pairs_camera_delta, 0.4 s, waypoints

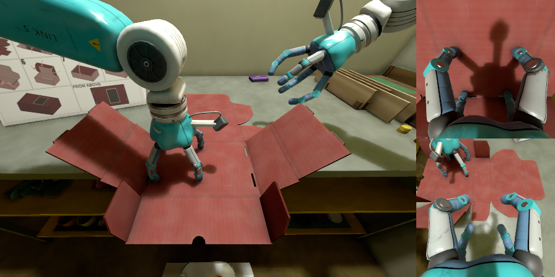R 180 -127 332, -73 50 46, 47 -11 87, 72, tips 0 -43 123, 43 0 123, 0 42 123, -43 0 123. L -65 50 322, 0 73 69, 71 49 -51, 112, tips 0 63 123, 63 0 123, 0 -63 123, -63 0 123. Base. Head 0 43. Camera 270, 0 -73 -68

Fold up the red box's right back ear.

R: position x=-2 y=+57 z=+58 rotation rx=+0.4 ry=+1.4 rz=-1.0 grip=+1 thumb thumb_x=+0 thumb_y=-1 thumb_z=+0 index index_x=+1 index_y=+0 index_z=+0 middle middle_x=+0 middle_y=+1 middle_z=+0 ring ring_x=-1 ring_y=+0 ring_z=+0 | L: position x=-2 y=+4 z=+0 rotation rx=+12.3 ry=-0.1 rz=+0.1 grip=-1 thumb thumb_x=+0 thumb_y=+0 thumb_z=+0 index index_x=-5 index_y=+0 index_z=+2 middle middle_x=+0 middle_y=+0 middle_z=-1 ring ring_x=+9 ring_y=+0 ring_z=+2 | base forward=+0 left=+0 turn_left=+0.0
